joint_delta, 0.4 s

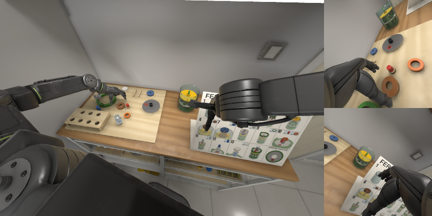R joints 135 23 -117 133 -101 68 -70, 402 -29 1106, 0 0 -100, 100 0 0, 81, tips 13 -10 103, 18 89 104, 3 90 105, -11 90 102, -24 88 86. L joints 102 90 -122 90 117 -39 -45, 455 487 929, 1 0 -100, -87 49 -1, 76, tips 12 5 105, 20 -84 106, 5 -84 106, -8 -33 55, -18 -33 50. Torso joints 757. Base. Head 24 49. Camera 124 34 1423, 59 26 -76, 41 -91 0

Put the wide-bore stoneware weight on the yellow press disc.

L493497496496506511492499t500500500i500501500m500500500r500500500l500500500 B500500500
